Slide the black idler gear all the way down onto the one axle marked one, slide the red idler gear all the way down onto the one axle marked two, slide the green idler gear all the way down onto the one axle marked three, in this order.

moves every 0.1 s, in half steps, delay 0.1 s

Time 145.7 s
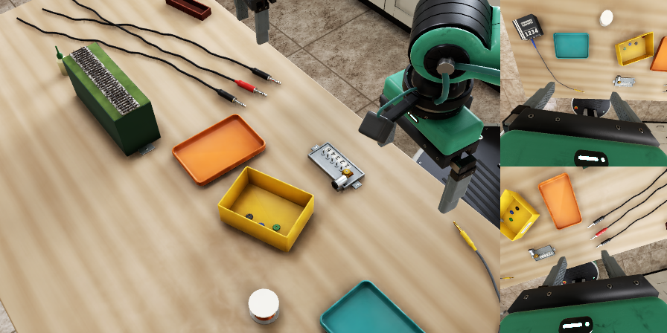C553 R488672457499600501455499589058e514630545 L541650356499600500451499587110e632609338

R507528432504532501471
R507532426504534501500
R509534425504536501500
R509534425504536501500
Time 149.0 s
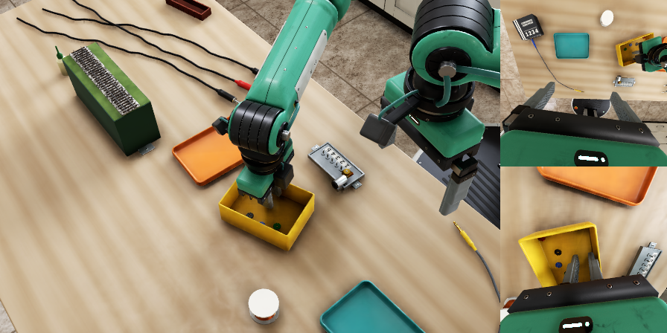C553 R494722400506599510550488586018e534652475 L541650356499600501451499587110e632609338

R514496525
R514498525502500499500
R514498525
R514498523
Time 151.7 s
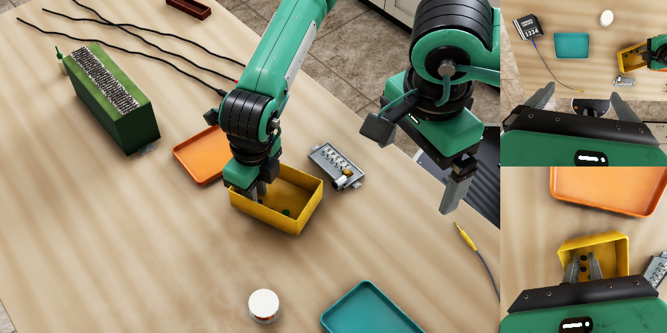C553 R487722400500600500555500584018e530652481 L541650356499600501451499587110e632609338

R501504504
R501512504
R501512504
R501510504
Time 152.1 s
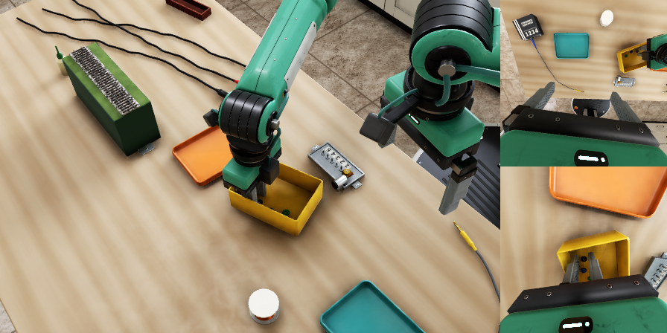C553 R487723400500600500555500584018e531653481 L541650356499600501451499587110e632609338

R501508504
R503506503
hold
hold
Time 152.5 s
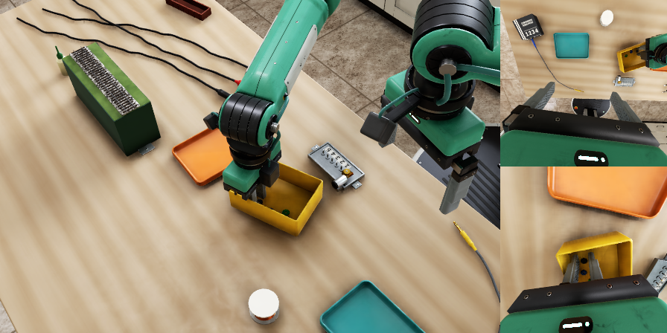C553 R487724400500600500555500584018e531653480 L541650356499600501451499587110e632609338

R503502503
R503498503
hold
hold
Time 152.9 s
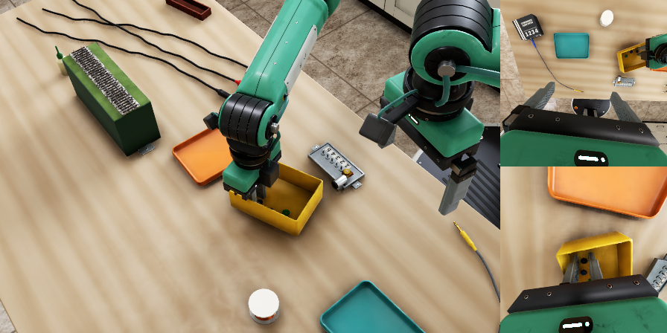C553 R487724400500600501555500584018e531653480 L541650356499600501451499587110e632609338

hold
R501498504500502500494
hold
hold
R503498503498500501495
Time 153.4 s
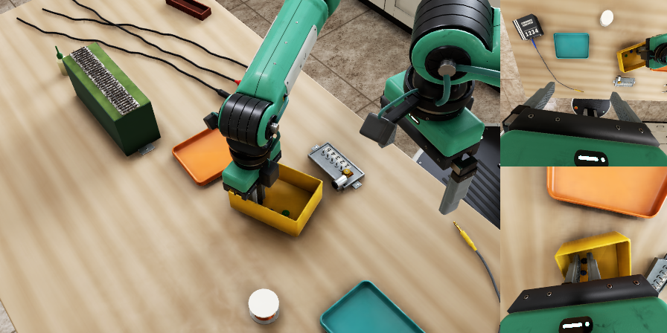C553 R487724400500600501555500583013e531653480 L541650356499600501451499587110e632609338

hold
hold
hold
hold
R501486504
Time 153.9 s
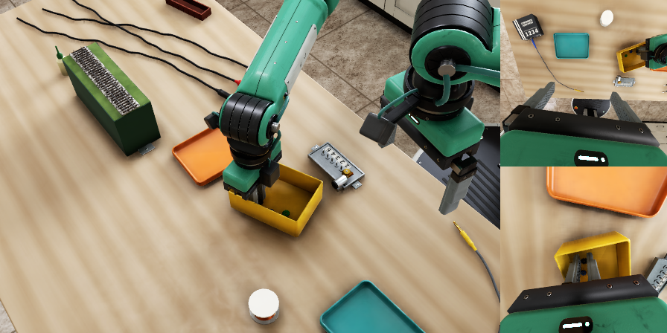C553 R487724399500600500555500583013e531653481 L541650356499600501451499587110e632609338

R501468504
R501442504
R508424506
R535434518499508498500
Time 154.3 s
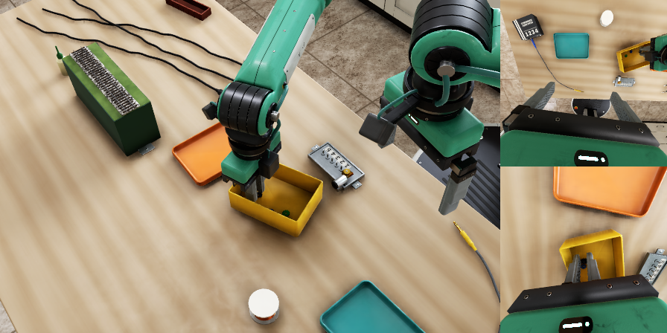C553 R487716399499600500555501583013e529650482 L541650356499600501451499587110e632609338

R565456531501520497500
R589484540501526497500
R598500541501530497500
R593508541501528497500
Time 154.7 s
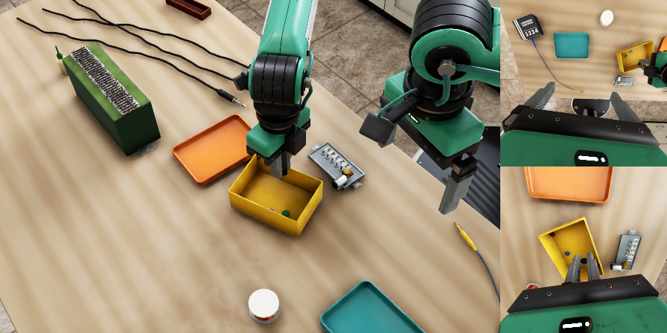C553 R501709405499600500567501575013e522646494 L541650356499600501451499587110e632609338

R583508536501526497500
R562506528501518497500
R540504518501512497500
R518502511500506500500
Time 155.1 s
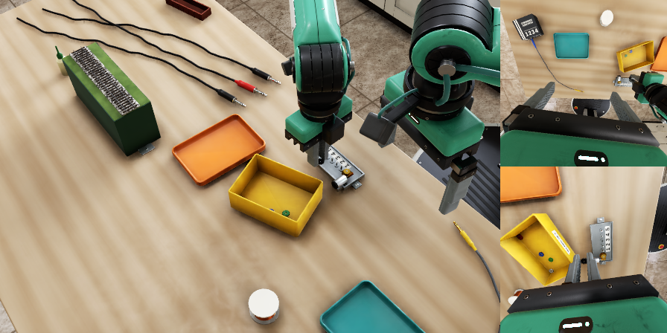C553 R516710412500600500578500563013e519647504 L541650356499600501451499587110e632609338

hold
R503498501500500500500
hold
R503498503
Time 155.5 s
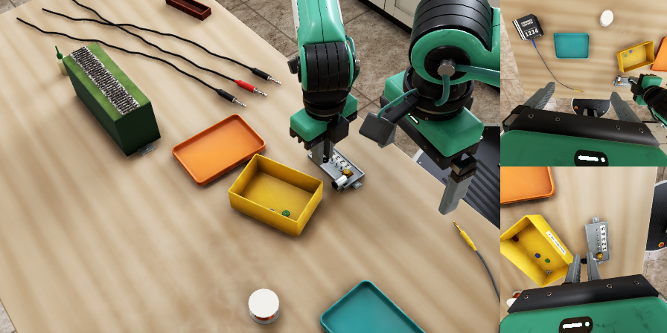C553 R517710412500600500579500562013e519648505 L541650356499600501451499587110e632609338

R509502508
R516506511500502500500
R531512517
R539520523500502500500
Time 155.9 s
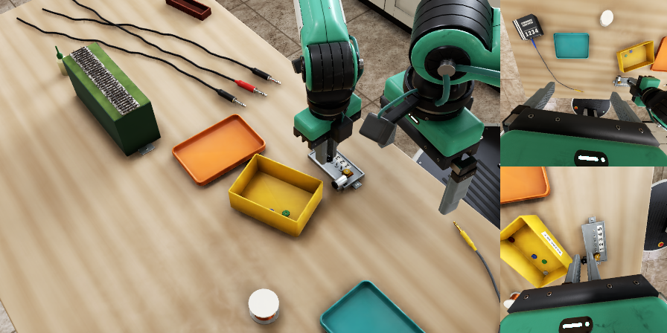C553 R520711413500600500579500561013e518648505 L541650356499600501451499587110e632609338

R532528521500502500500
R521532514
R511528507
R505520503
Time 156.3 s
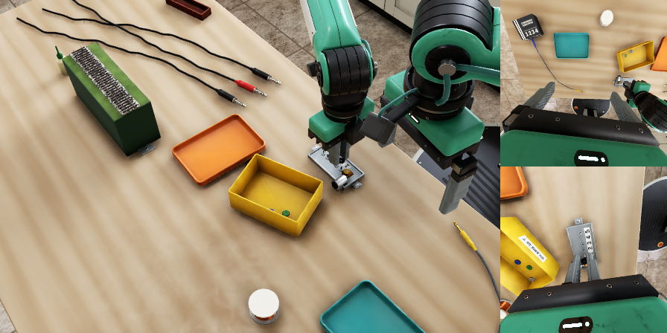C553 R526717417500600500580500560013e518651508 L541650356499600501451499587110e632609338

R503510501
hold
hold
hold
R501500502
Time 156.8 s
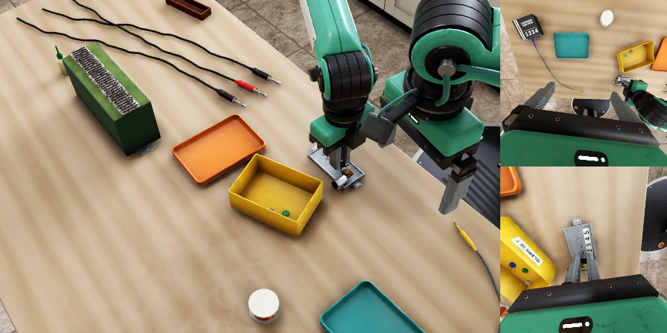C553 R526720417500600500580500560013e518653508 L541650356499600501451499587110e632609338

R499502504
R499502504
R501502504
R503504501
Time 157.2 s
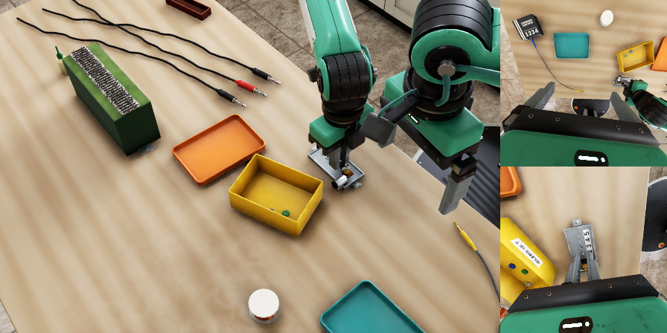C553 R526720417500600500580500560013e518653508 L541650356499600501451499587110e632609338

R503506501
R501508502
R501508504
R501508504
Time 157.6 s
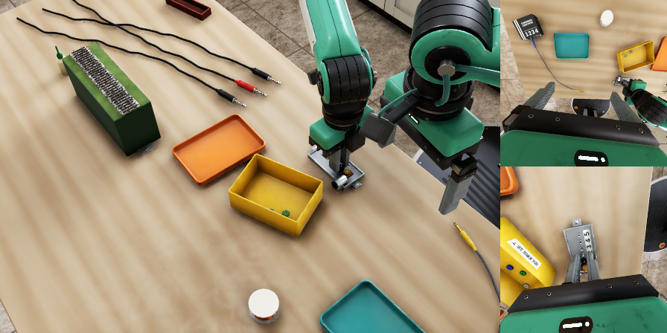C553 R526722417500600500580500560013e519654508 L541650356499600501451499587110e632609338

R501506504
hold
hold
R501502502500500500510
R501502502500500500505
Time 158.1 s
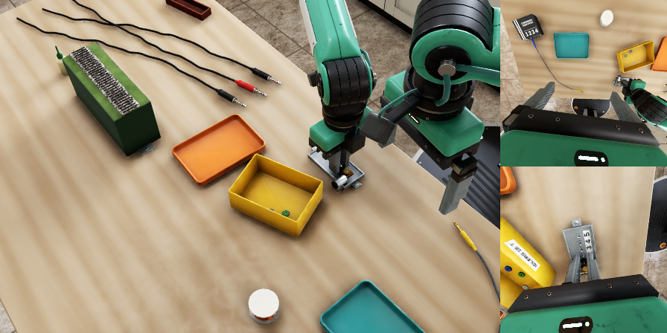C553 R526723417500600500580500560013e519655508 L541650356499600501451499587110e632609338

hold
hold
hold
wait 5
R501486502
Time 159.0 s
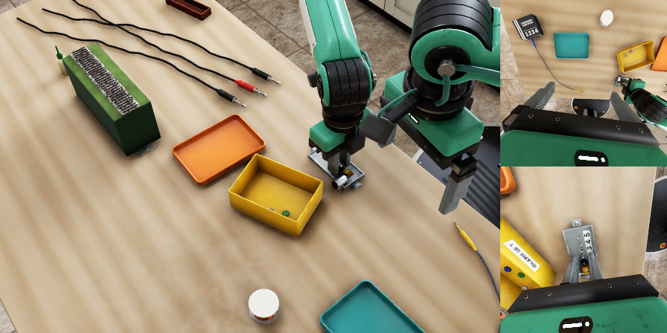C553 R526723417500600500580500560018e519655508 L541650356499600501451499587110e632609338

R500472500
R496446499
R486432496500496500500
R453446486498488501500
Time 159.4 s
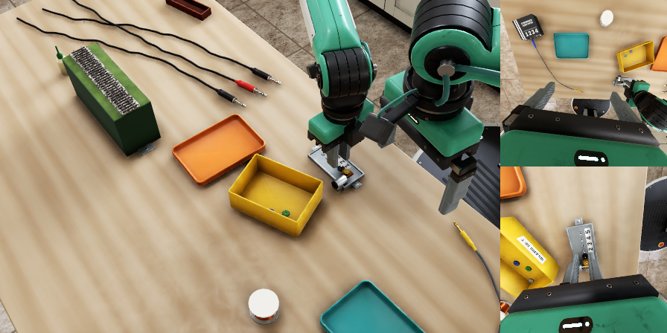C553 R525716416500600500580500560018e518652508 L541650356499600501451499587110e632609338

R420474476498480501500
R403490469498476501500
R398494466497474503500
R401496467497474503500
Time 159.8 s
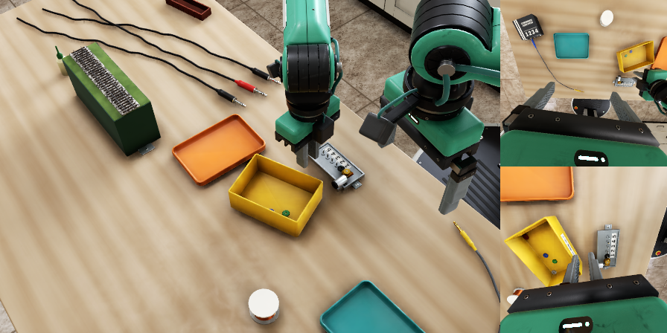C553 R508710411500600499570501571018e519648504 L541650356499600501451499587110e632609338

R401494469497474503500
R408494471497476505500
R418496474497478505500
R441498481497484503500
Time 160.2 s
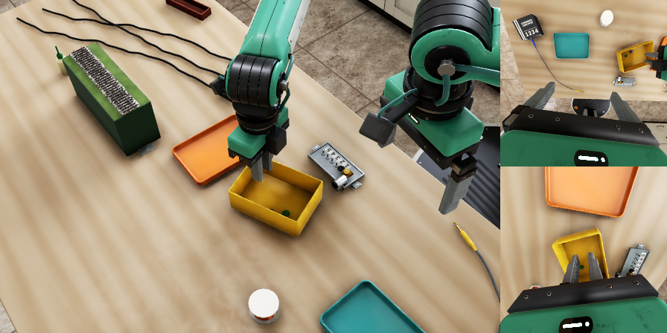C553 R488710404499600498556502583018e523646493 L541650356499600500451499587110e632609338

R463496491499490503500
R482496497
hold
hold
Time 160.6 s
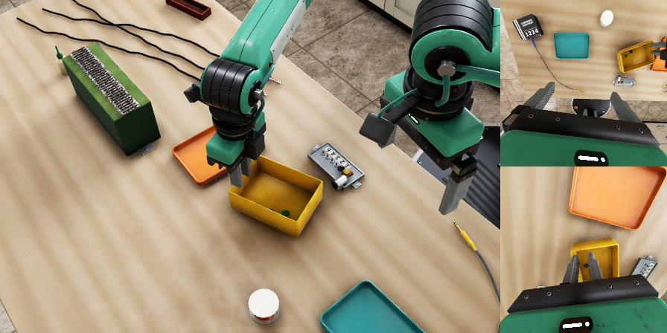C553 R481710402499600497550503586018e527646484 L541650356499600501451499587110e632609338

hold
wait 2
R504498505
hold
hold
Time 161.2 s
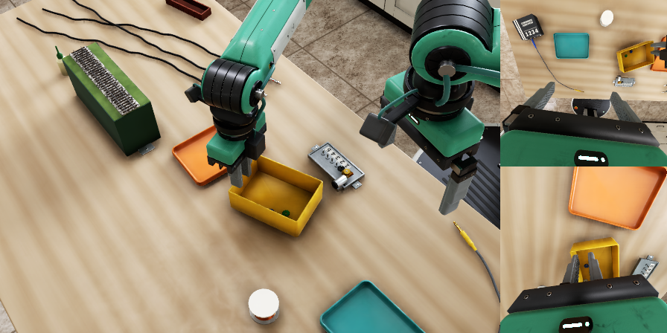C553 R481710402498600497551503586018e527646485 L541650356499600501451499587110e632609338

hold
R508504504
R511514503
R508532504
R503546503
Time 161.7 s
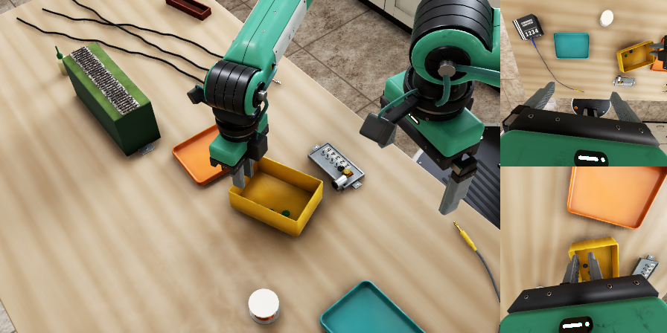C553 R482711402498600497550503586018e527647485 L541650356499600501451499587110e632609338

R499550503
R498540501
R499526503
R497514503
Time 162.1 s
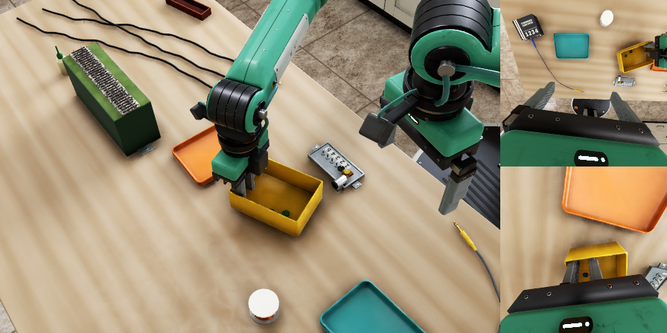C553 R482721401499600498550503586018e529652483 L541650356499600501451499587110e632609338

R499506503
R501504504
R501502504
hold
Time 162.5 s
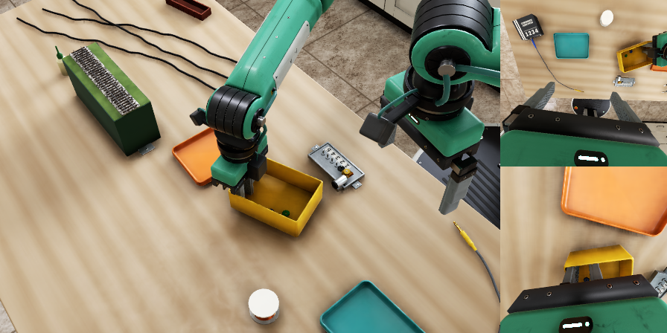C553 R481724401498600497550503586018e530653482 L541650356499600501451499587110e632609338

hold
R509500508
R516500511
R520500515
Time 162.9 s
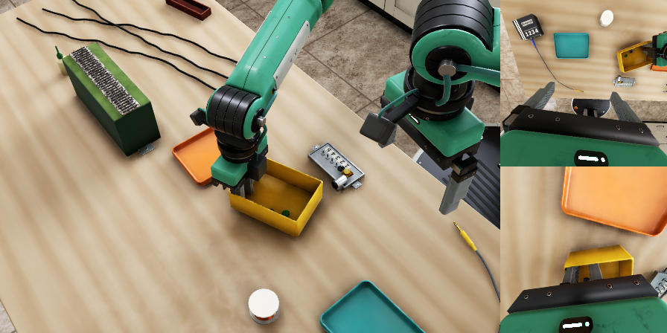C553 R482724402498600497550503586018e530653482 L541650356499600501451499587110e632609338

R522500516
R521498514
R520496515
R516494511
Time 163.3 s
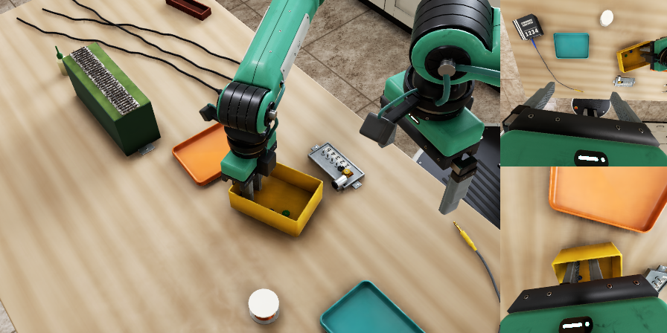C553 R485724404498600497550504586018e526653489 L541650356499600501451499587110e632609338

R511492509
R497494499
R483496493
R477496489
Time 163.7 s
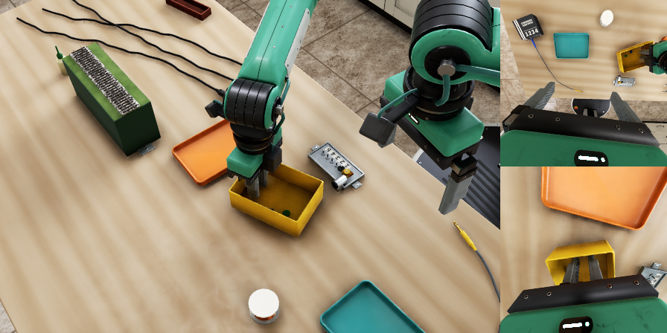C553 R487723405498600497550503586018e525653491 L541650356499600501451499587110e632609338

R479498488
R485500492
R493502498
R504502505
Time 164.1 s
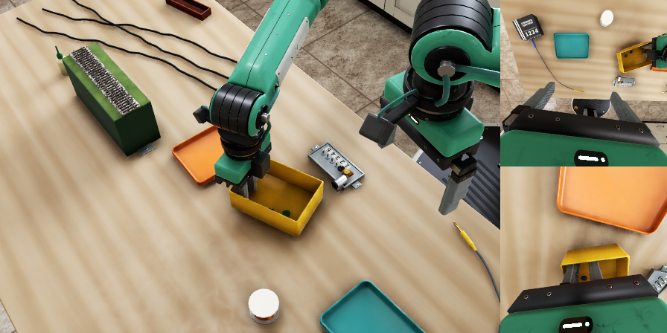C553 R482723402499600498550503586018e529653484 L541650356499600501451499587110e632609338

R512502511
R515500514
R520500515
R521500514
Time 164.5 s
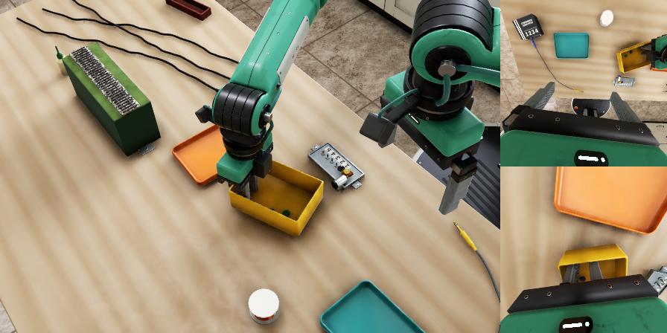C553 R484724403498600497550503586018e527653486 L541650356499600501451499587110e632609338

R523500513
R516498511
R509494510
R494490500501500497500
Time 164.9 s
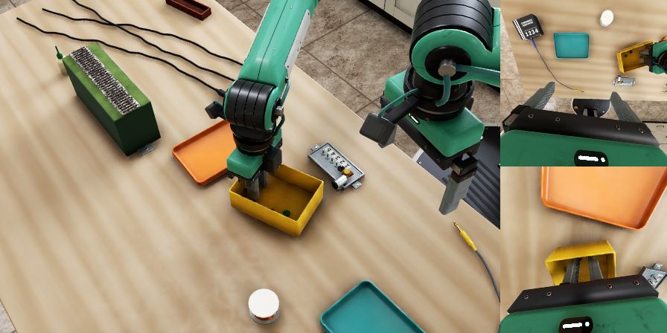C553 R488723405498600497550504586018e525653492 L541650356499600501451499587110e632609338

R480490490503502497500
R476492485
R479494486504500499500
R485496494
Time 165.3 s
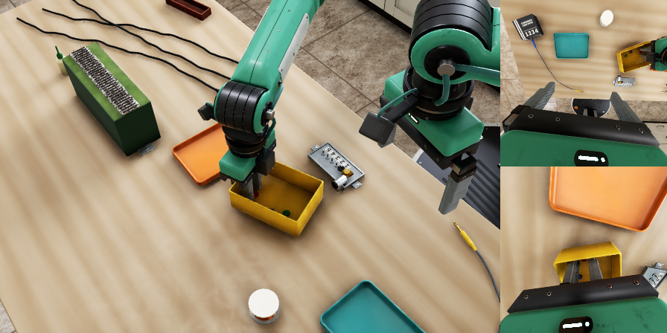C553 R485723403500600499551501586018e528652486 L541650356499600501451499587110e632609338

hold
hold
hold
hold
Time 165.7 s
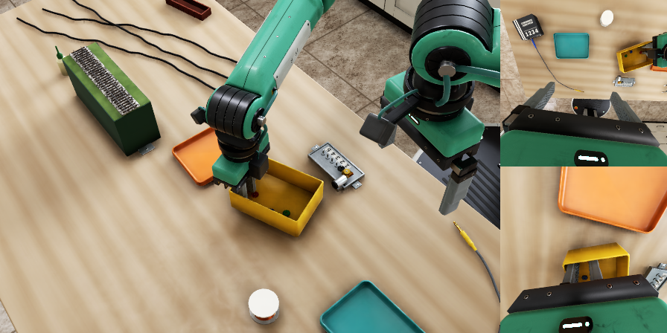C553 R483722402500600500551499586018e531652481 L541650356499600501451499587110e632609338

R509496508500504500500
R514498510500506500500
R515504512498506501500
R514510510498506501500
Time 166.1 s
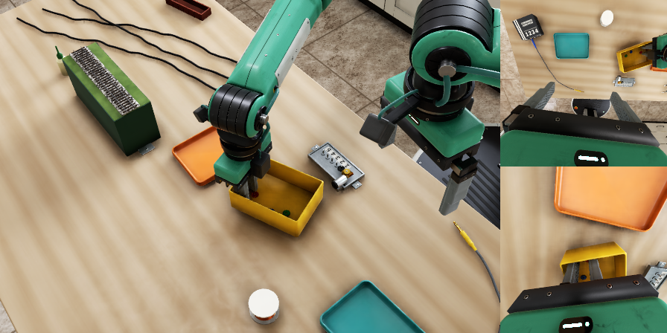C553 R484722403500600501553500585018e529652483 L541650356499600501451499587110e632609338

R509510510500504500500
R506506504
hold
hold
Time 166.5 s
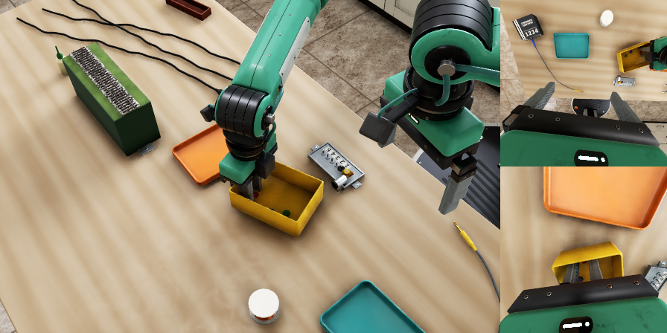C553 R485724404500600500555500583018e528653486 L541650356499600501451499587110e632609338

hold
hold
R503498503
hold
hold
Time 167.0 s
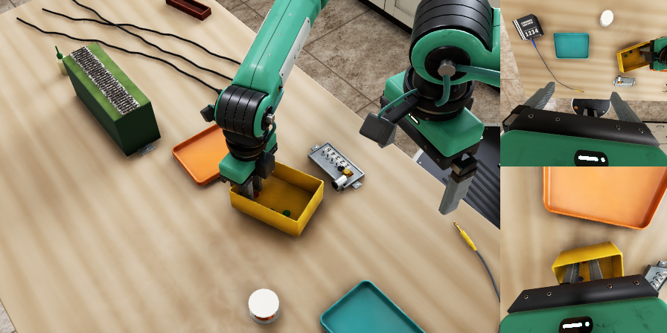C553 R485724404500600500555500583018e528653486 L541650356499600501451499587110e632609338

R501498502500500500494
hold
hold
R503498503498500501495
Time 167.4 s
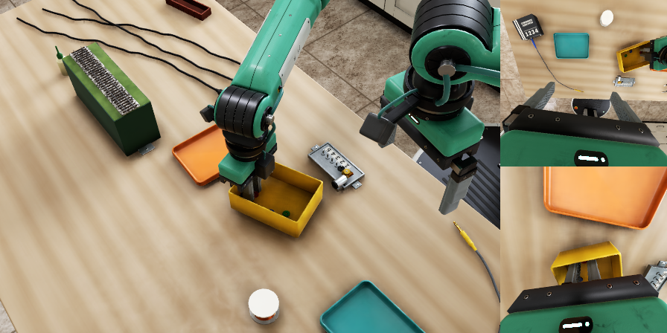C553 R485724404500600501555500583013e528653485 L541650356499600501451499587110e632609338

hold
hold
R501498504
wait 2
R501486504
R501470504
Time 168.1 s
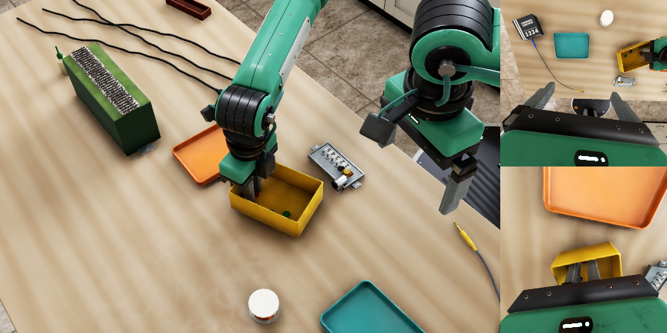C553 R485724404500600500555500583013e528653486 L541650356499600501451499587110e632609338

R501442504
R508426506
R535434516502508499500
R564456527501516497500
